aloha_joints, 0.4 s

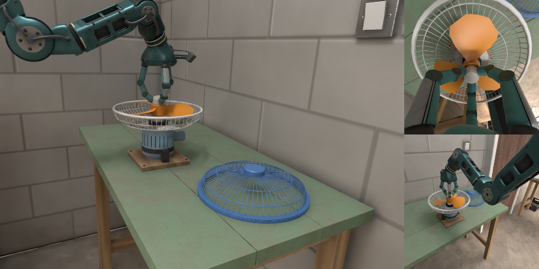R joints -15 27 89 22 -82 150, 547 171 193, 0 1 -100, -65 -76 0, 24, tips 0 -20 151, 17 10 151, -18 10 151. Torso joints 812. Base. Camera 484 -697 336, 22 94 -28, 98 -21 5
[-0.268, 0.473, 1.561, 0.376, -1.433, 2.616, 0.16, 0.000, -0.020, 0.151, 0.017, 0.010, 0.151, -0.018, 0.010, 0.151, 0.812, 0.000, 0.000, 0.000]

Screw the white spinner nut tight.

[-0.264, 0.484, 1.550, 0.403, -1.456, 2.564, 0.00, 0.000, -0.016, 0.149, 0.011, 0.006, 0.149, -0.012, 0.007, 0.149, 0.812, 0.000, 0.000, 0.000]
